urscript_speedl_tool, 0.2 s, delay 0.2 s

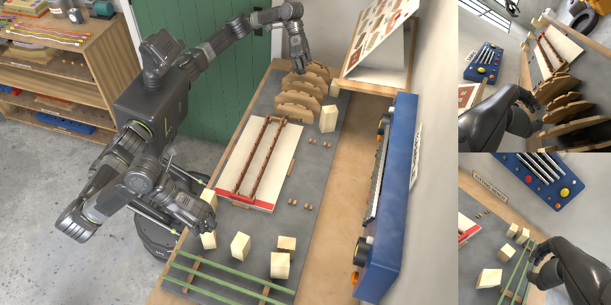R -136 829 464, 3 100 -1, 93 -3 -37, 16, tips 15 32 124, 24 62 125, 7 62 125, -10 40 66, -21 39 60. L 222 893 1175, 37 92 -12, 20 5 98, 18, tips 15 -30 125, 24 -63 125, 6 -64 126, -10 -41 66, -22 -39 59. Base. Camera 1071, -6 76 65, 100 8 0

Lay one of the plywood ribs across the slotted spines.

speedl(in_tool([0.000, 0.000, 0.000, 0.00, 0.00, 0.00]), a=5) # right
rq_move(215) # right
set_thumb([0.000, 0.000, 0.000]) # right
set_index([0.000, 0.000, 0.000]) # right
set_middle([0.000, 0.000, 0.000]) # right
set_ring([0.000, 0.000, 0.000]) # right
set_little([0.000, 0.000, 0.000]) # right
speedl(in_tool([0.001, 0.034, 0.027, 0.03, -0.04, 0.19]), a=5) # left
rq_move(208) # left
set_thumb([0.000, 0.000, 0.000]) # left
set_index([0.000, 0.000, 0.000]) # left
set_middle([0.000, 0.000, 0.000]) # left
set_ring([0.000, 0.000, 0.000]) # left
set_little([0.000, 0.000, 0.000]) # left
set_base([0.000, 0.000, 0.00])
